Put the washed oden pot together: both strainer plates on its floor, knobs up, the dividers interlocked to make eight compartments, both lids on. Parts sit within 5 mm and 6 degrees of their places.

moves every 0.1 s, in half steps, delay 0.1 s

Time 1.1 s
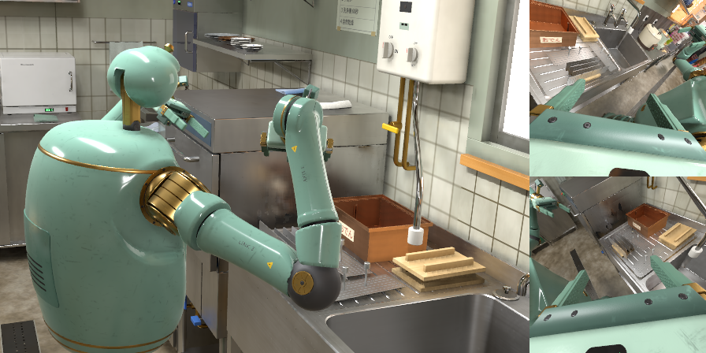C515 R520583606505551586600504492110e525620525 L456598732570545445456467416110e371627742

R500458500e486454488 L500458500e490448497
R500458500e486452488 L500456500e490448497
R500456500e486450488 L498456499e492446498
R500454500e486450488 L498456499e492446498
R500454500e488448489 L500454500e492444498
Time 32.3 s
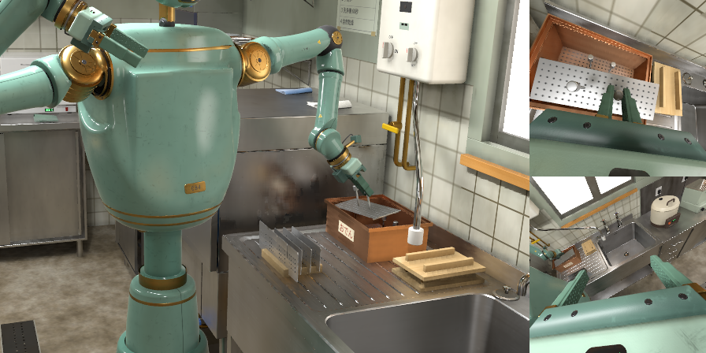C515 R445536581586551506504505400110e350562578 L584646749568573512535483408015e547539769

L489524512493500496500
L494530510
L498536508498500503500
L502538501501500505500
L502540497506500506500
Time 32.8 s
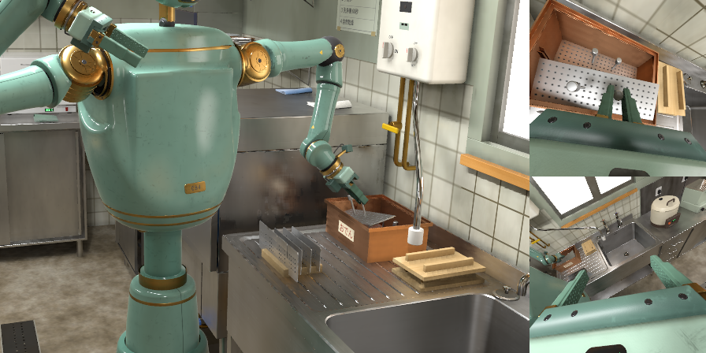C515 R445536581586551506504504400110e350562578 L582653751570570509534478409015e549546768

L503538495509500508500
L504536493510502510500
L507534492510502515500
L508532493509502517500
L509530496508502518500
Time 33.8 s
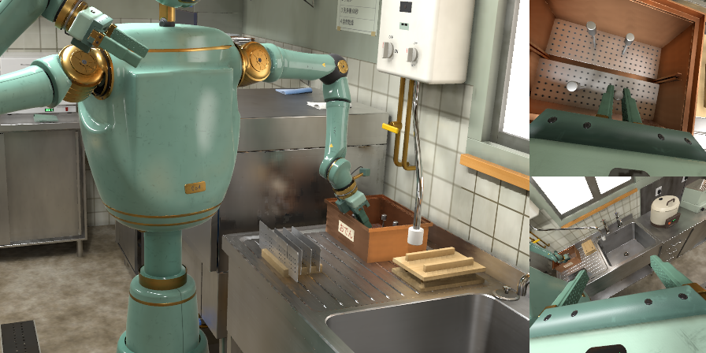C515 R445536581586551506504504400110e350562578 L586672749551584517535498407015e552558765

L503508499501500505500
L502504501500500504500
L500502500
hold
hold
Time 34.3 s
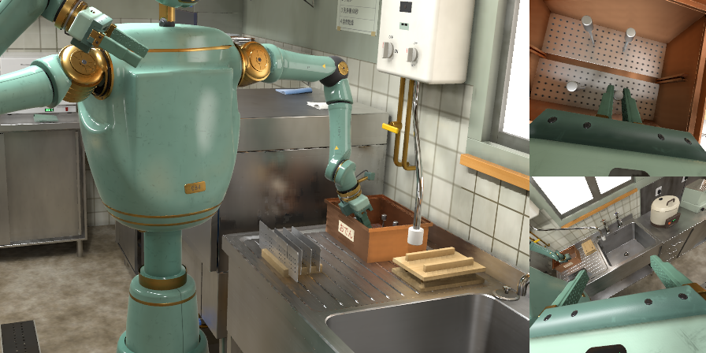C515 R445536581586551506504504400110e350562578 L587674749547587518535500407015e552559764

hold
L500502500500500500519
hold
hold
hold
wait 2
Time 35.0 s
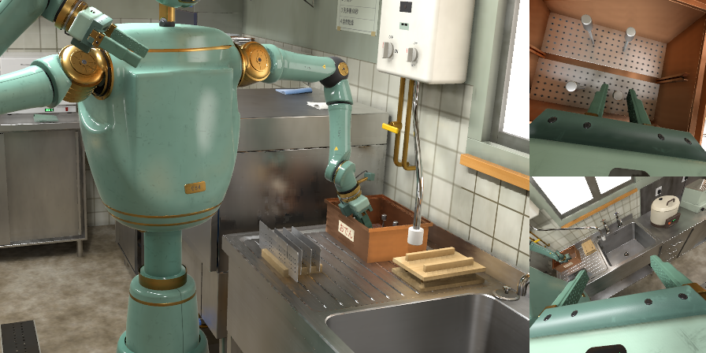C515 R445536581586551506504504400110e350562578 L587674749547587518535500406034e552560764

L500494500
L500484500
L500466500
L499448502
L495438497500504500500
L490438490498508499500
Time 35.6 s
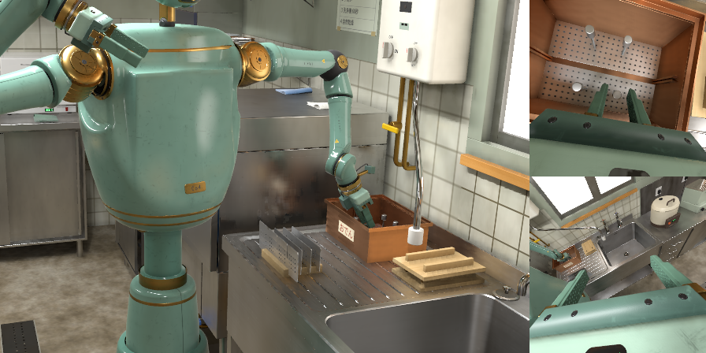C515 R445536581586551506504504400110e350562578 L586667749547587518535500406034e551553766

L480450482498516496483
L469468470497524494500
L459484463497530494500
L455492458495534493500
L453494457495536493500
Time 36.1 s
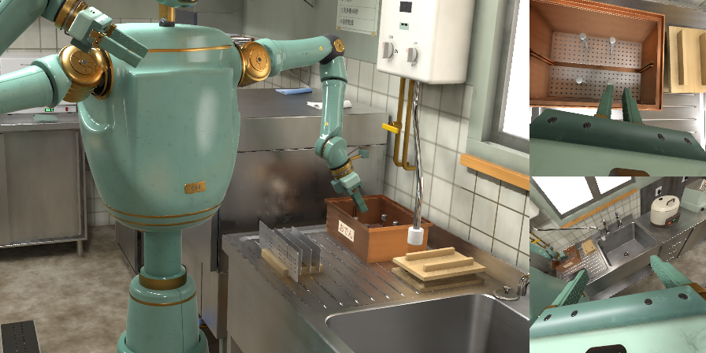C515 R445536581586551506504504400110e350562578 L580656743552585508518498402017e549544768

L452496456495536493500
L452496456493534492500
L452494456493534492500
L451494458496536491500
L451496458496536491500
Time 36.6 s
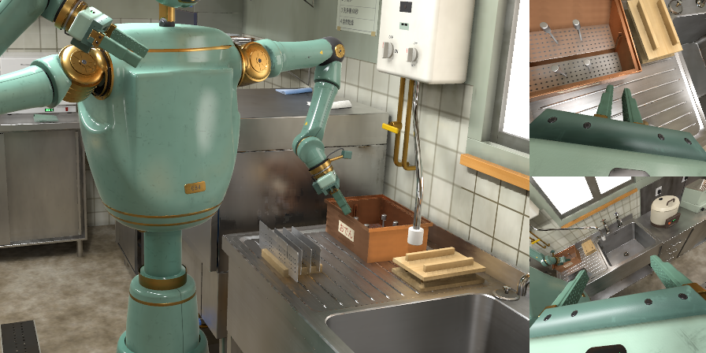C515 R445536581586551506504504400110e350562578 L567655731557581486485494401017e549546768

L451494458495534493500
L449494457495534493500
L449494457496536491500
L449494457495536493500
L449494457495536493500
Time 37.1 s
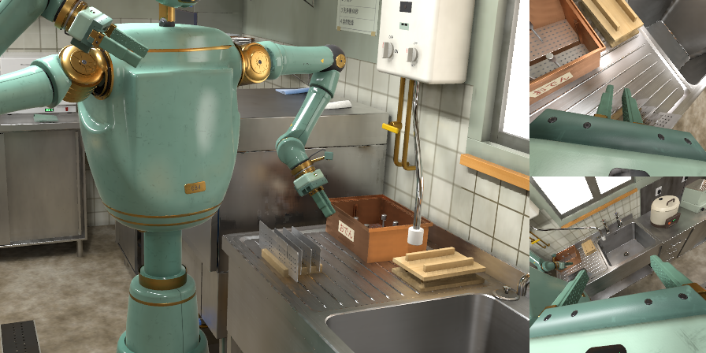C515 R445536581586551506504504400110e350562578 L553654719555575465453494412017e550552767

L449496457493536492500
L448494458493536492500
L448494458495534493500
L448494458495534493500
L446494457496536491500
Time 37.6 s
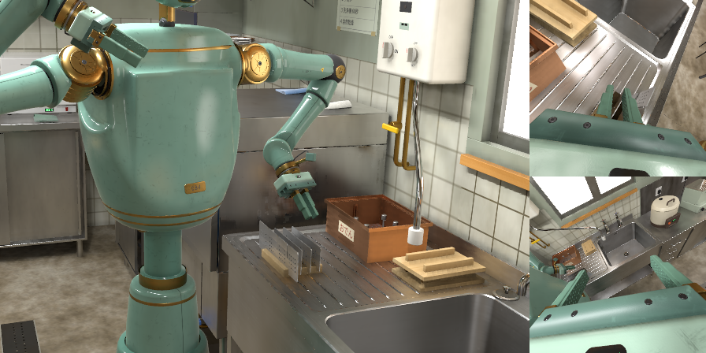C515 R445536581586551506504504400110e350562578 L539652707546570445426495433017e550559766

L449494461496534491500
L453496466497532494500
L462496474496526495500
L476496482497516498500
L487498490498508499500
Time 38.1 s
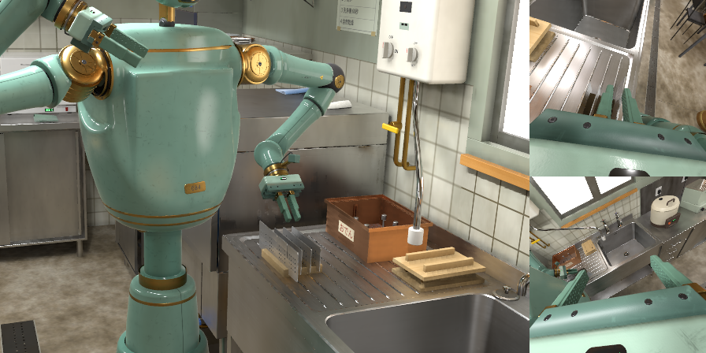C515 R445536581586551506504504400110e350562578 L526651697532565431409500458017e550565765

L494500494
L497500498500502500500
hold
hold
hold
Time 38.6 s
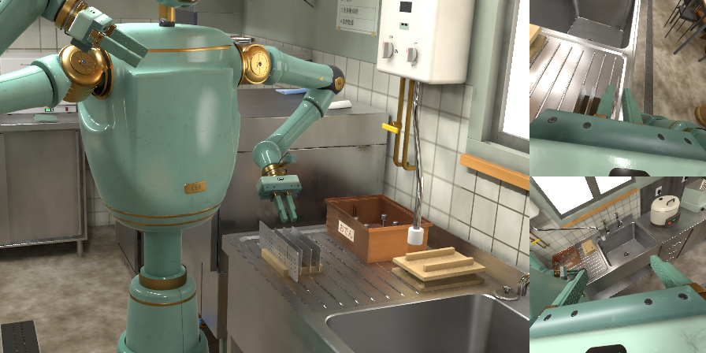C515 R445536581586551506504504400110e350562578 L524651696529564429408500462017e550566765

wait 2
L499506502
L499514502
L496526502e502524489
L495536504e501532487
L495542504e498536487
L494546506e497536489
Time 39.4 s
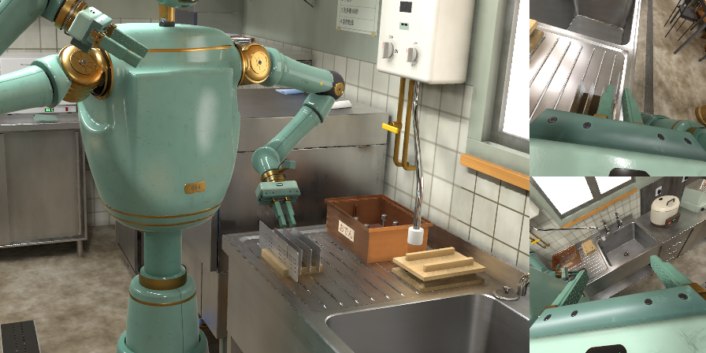C515 R445536581586551506504504400110e350562578 L524657696529564429408500462017e550570763

L495542504
L499538502
L500532500
L500528500
L500518500
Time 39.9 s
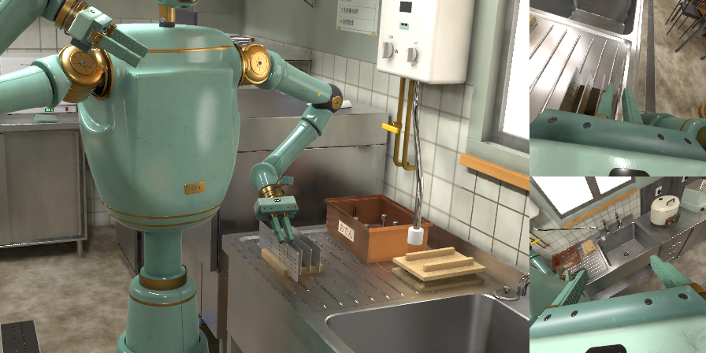C515 R445536581586551506504504400110e350562578 L523668697529564429408500462017e549579760

L499510502
L499504502
hold
L500500500500502500483
hold
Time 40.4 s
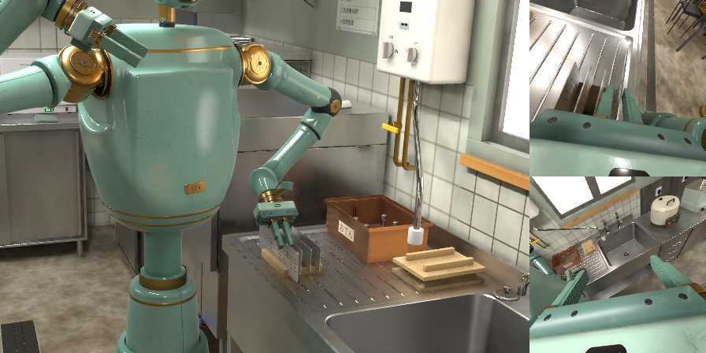C515 R445536581586551506504504400110e350562578 L523671697529564429408500462017e549581760

hold
hold
hold
hold
L498488499
L500474500
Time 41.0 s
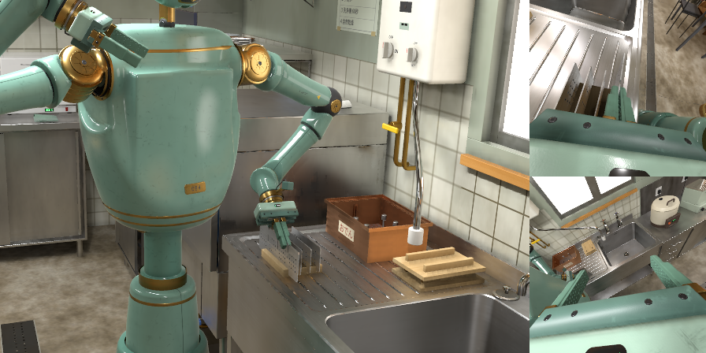C515 R445536581586551506504504400110e350562578 L523671697529564429407500463001e549581760

L500452500
L502436501
L510426506
L521424512
L539430525
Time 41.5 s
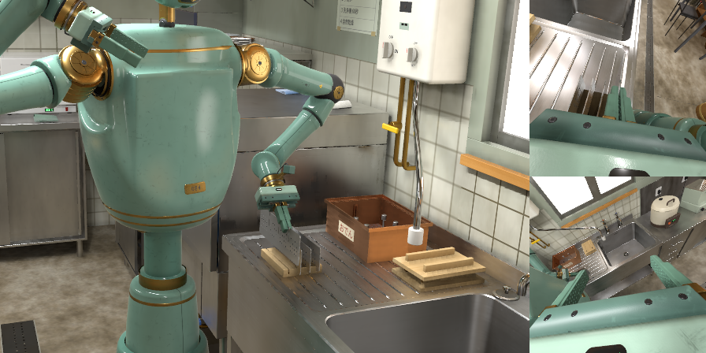C515 R445536581586551506504504400110e350562578 L524657698529565429407500463001e550570764

L556440535498500499500
L569448544
L576454548498500499500
L580464553498502499500
L584472555
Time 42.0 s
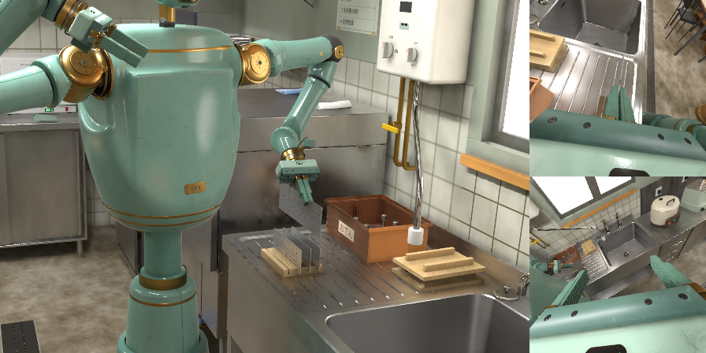C515 R445536581586551506504504400110e350562578 L539641708529564429407500462001e548542769

L586482559498500499500
L588490560
L589496558498500499500
L589498558498500499500
L587500557498500499500
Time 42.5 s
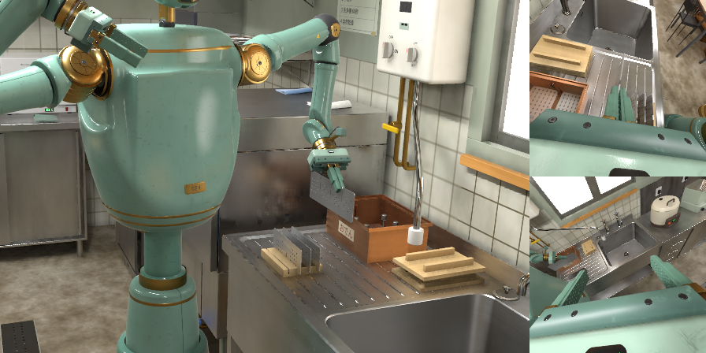C515 R445536581586551506504504400110e350562578 L563636723528563427407500464001e545530768

L588502560498500499500
L588506560
L586510559498500499500
L582510554
L573510546
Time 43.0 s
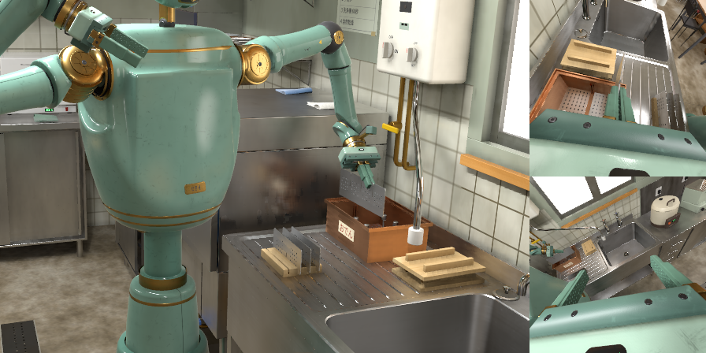C515 R445536581586551506504504400110e350562578 L587637739527561426406500465001e548536768

L551508532
L528504519
L513500510
L507500504
hold
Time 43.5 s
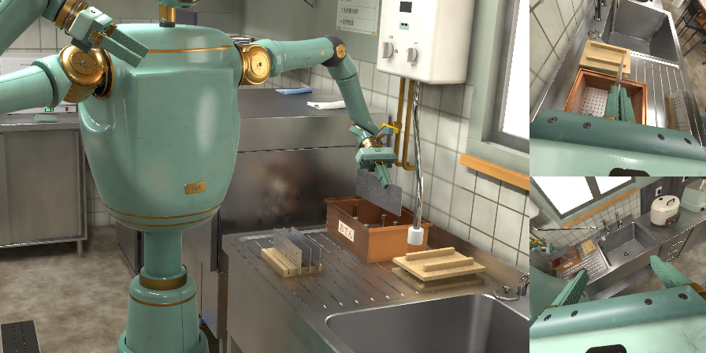C515 R445536581586551506504504400110e350562578 L599638747528561425406500465001e550545767

hold
hold
hold
hold
L500504500498500499500
L500508500
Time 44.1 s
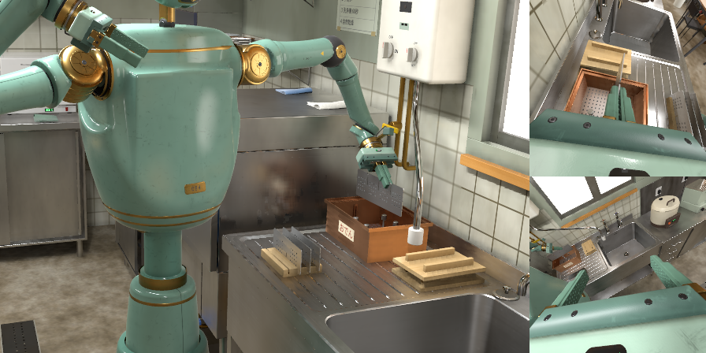C515 R445536581586551506504504400110e350562578 L599638748528560426407500465001e550545767

L500516500498502496500
L497520501498502496500
L498520503497500498500
L497516505
L498514508
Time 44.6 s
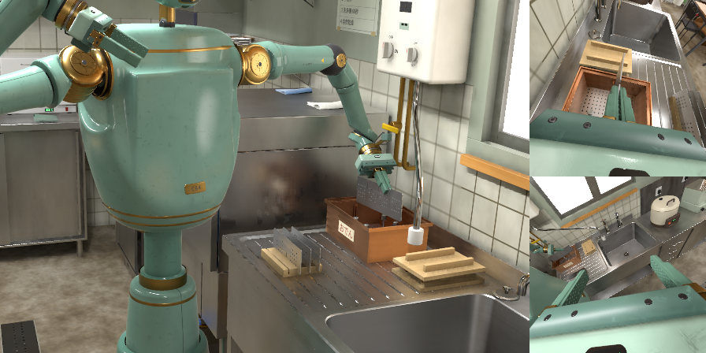C515 R445536581586551506504504400110e350562578 L599643748529558424406501465001e550551767

L496514507
L497514505
L498514503504500500500
L500514500
L501516498503500502500
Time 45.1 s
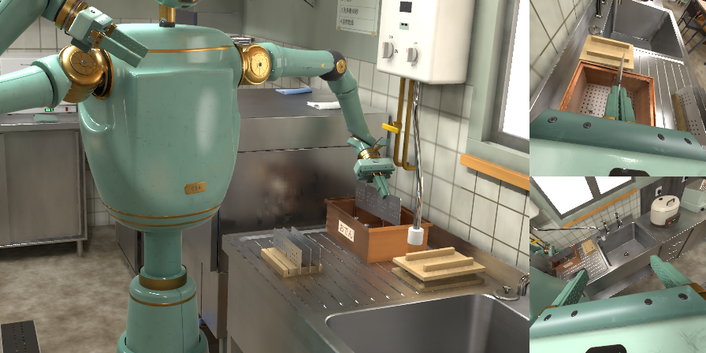C515 R445536581586551506504504400110e350562578 L598647749529559424406502465001e551555767

L501520498505500503500
L502520497506500501500
L502520497506500501500
L500520496506500501500
L500520496506500501500
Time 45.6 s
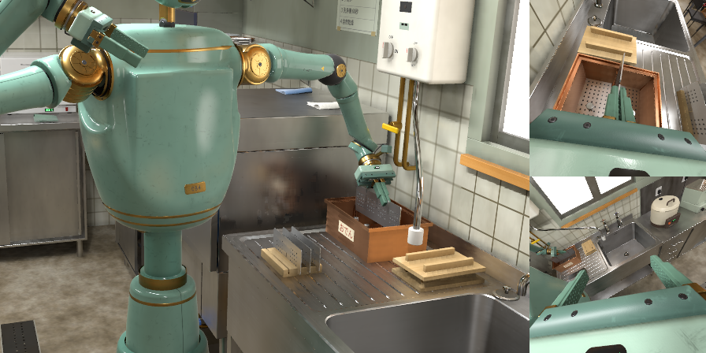C515 R445536581586551506504504400110e350562578 L599653748528563427406501465001e551558766

L502520497
L501524498
L500528500
L500532500
L500534500
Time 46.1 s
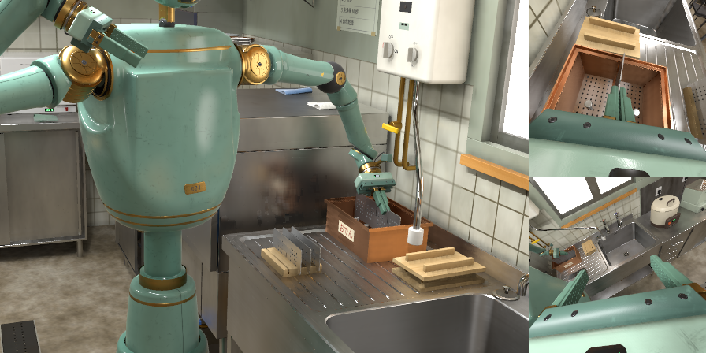C515 R445536581586551506504504400110e350562578 L599660748527564428406501465001e551564765

L501536498
L503534499
L503530499502498501500
L503522499
L503514499
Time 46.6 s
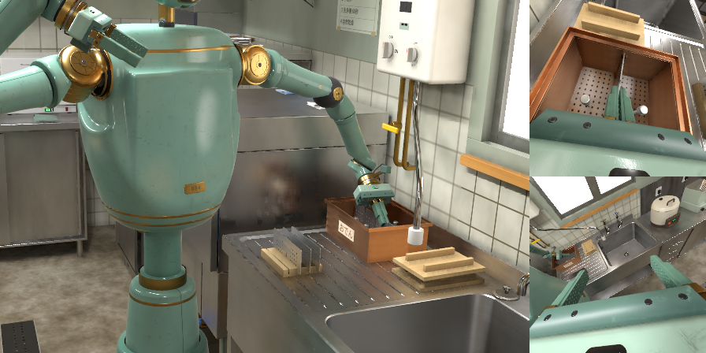C515 R445536581586551506504504400110e350562578 L599668748527564429406501465001e549574763

L503508499
L503506499
hold
hold
L502500501500500500500
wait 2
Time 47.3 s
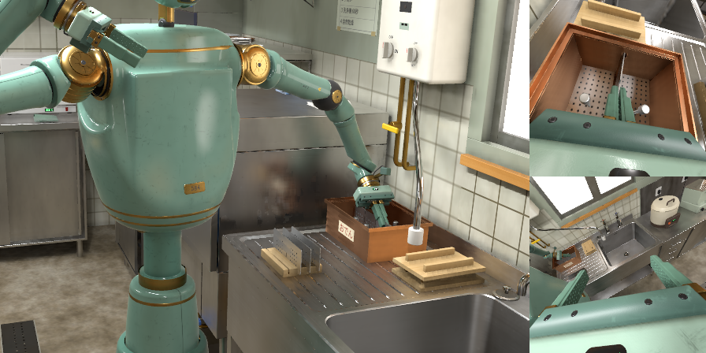C515 R444536581586551506504504400110e350562578 L599669748527564429406501465001e549576762

hold
L500500500
hold
hold
hold
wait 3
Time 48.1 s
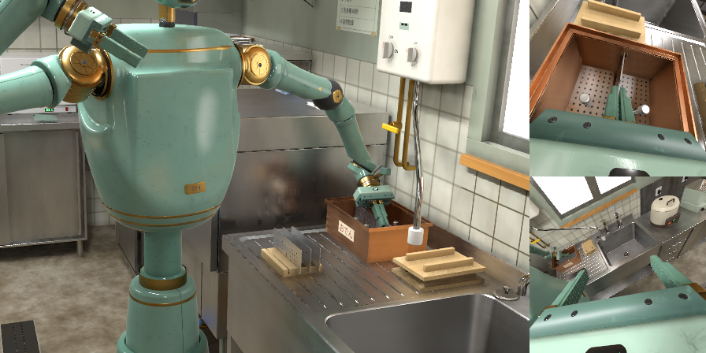C515 R445536581586551506504504400110e350562578 L599669748527564429406501465001e549576762

hold
L500500500500500500512
hold
hold
hold
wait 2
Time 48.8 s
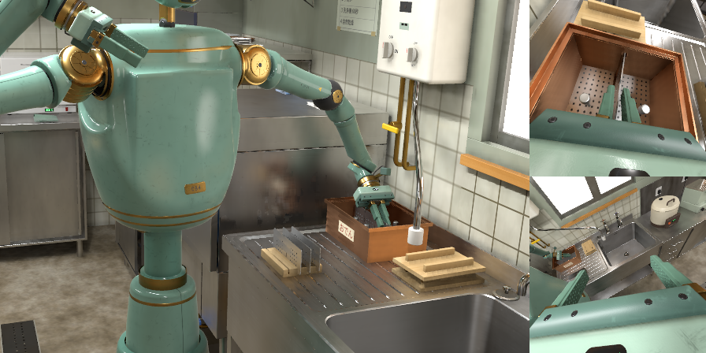C515 R445536581586551506504504400110e350562578 L599669748527564429406501465013e549576762

L500498500
L500494500
L503488499
L503470499
L498450499
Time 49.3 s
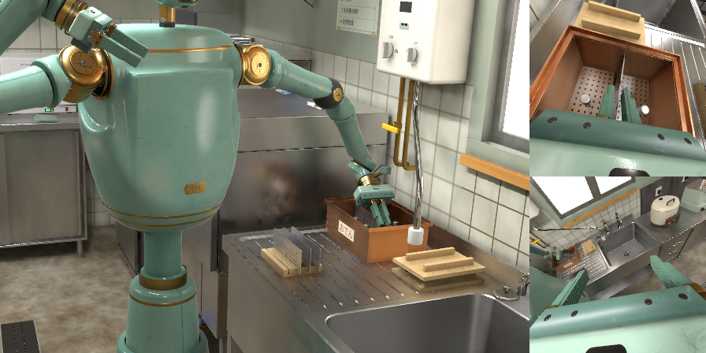C515 R445536581586551506504504400110e350562578 L599668748527564429406501465013e549574763

L486440492
L472440484500500500504
L453454469
L435470456499500502500
L422484448501500503500
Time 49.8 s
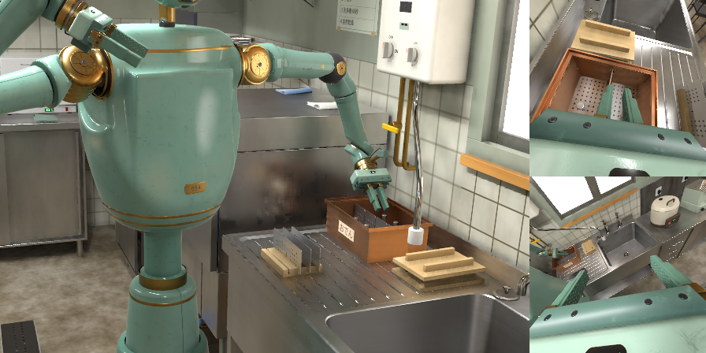C515 R445536581586551506504504400110e350562578 L594655744528565429406502465017e551555766

L416492445
L414500441499500502500
L414506441499498502500
L413508443
L413510443502500501500
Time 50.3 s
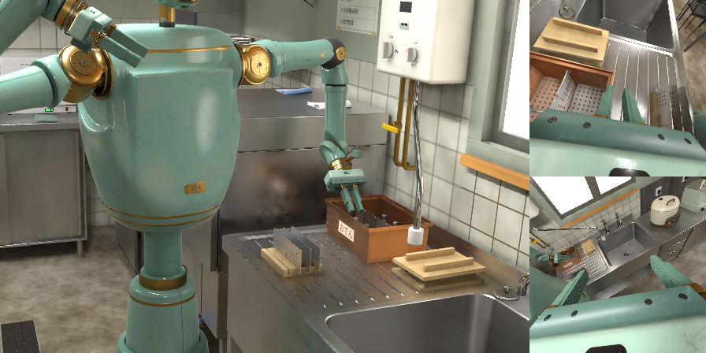C515 R445536581586551506504504400110e350562578 L572654729528566430407501463017e550546767

L416514442502500501500
L417518443
L423520449501500503500
L433520457
L452514468
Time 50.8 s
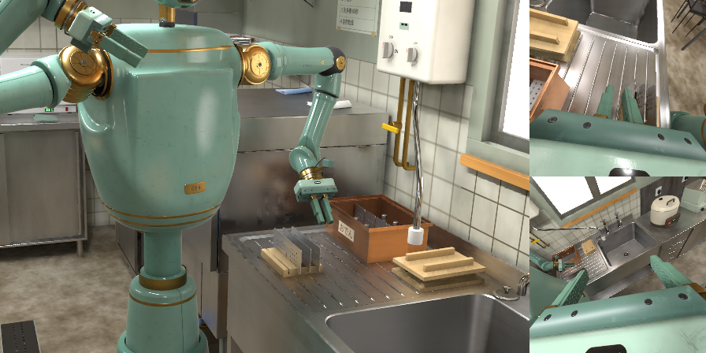C515 R445536581586551506504504400110e350562578 L549658713528567431407500462017e550553767

L472508481500500500500
L487504490
L493502496
L497500498
hold
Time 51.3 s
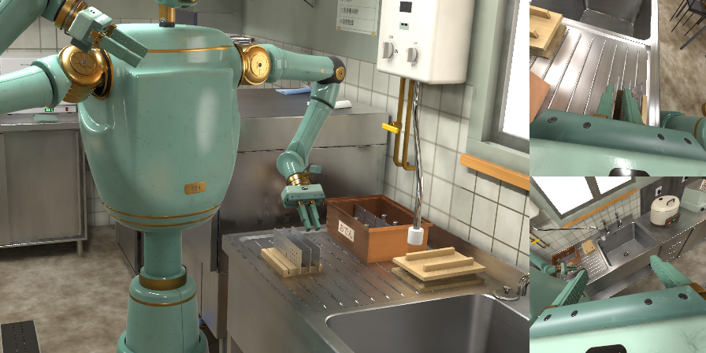C515 R445536581586551506504504400110e350562578 L542661708528567431407500462017e551559766

L500500500
hold
hold
L500506500
L498514499
L499524497
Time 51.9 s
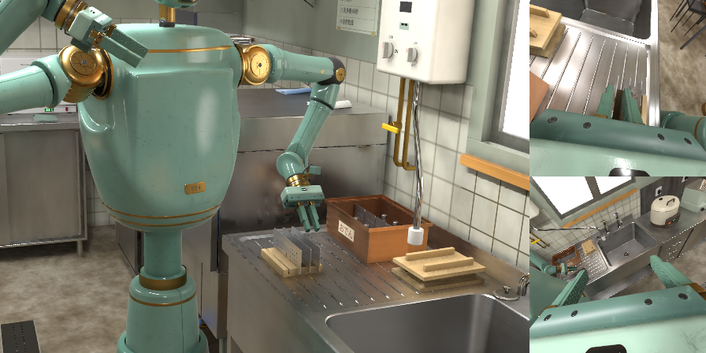C515 R445536581586551506504504400110e350562578 L542662708528567431407500462017e551560766

L499532497
L498536499
L498536499
L500532500
L500526500
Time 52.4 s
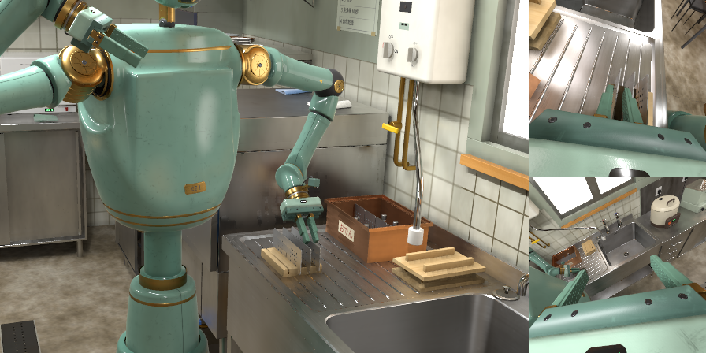C515 R445536581586551506504504400110e350562578 L542671707528567431407500462017e550568765

L500518500
L499510502
L499504502
hold
hold
L500498500500500500483
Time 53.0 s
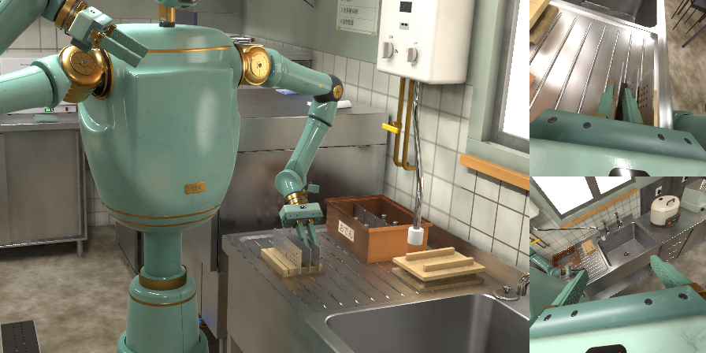C515 R445536581586551506504504400110e350562578 L541675707528567431407500462017e549572764

hold
L500500500
hold
hold
hold
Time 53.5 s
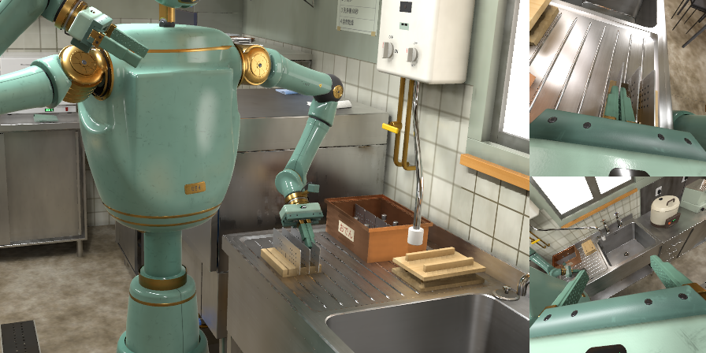C515 R445536581586551506504504400110e350562578 L542675707528567431407500463001e549572764

hold
hold
hold
hold
L500488500
